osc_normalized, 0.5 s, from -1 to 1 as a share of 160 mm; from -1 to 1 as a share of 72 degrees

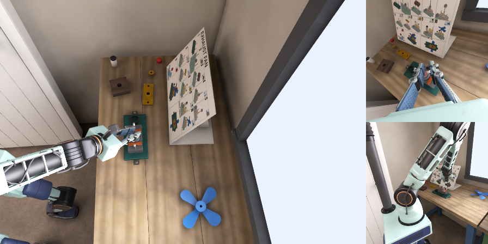R 494 299 178, 43 62 -65, 82 -57 0, 16. Base. Camera 657 -104 1058, 1 48 -88, 99 13 8

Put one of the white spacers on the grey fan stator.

[0.041, -0.044, -0.175, -0.001, 0.002, -0.043, 0.90, 0.000, 0.000, 0.000]
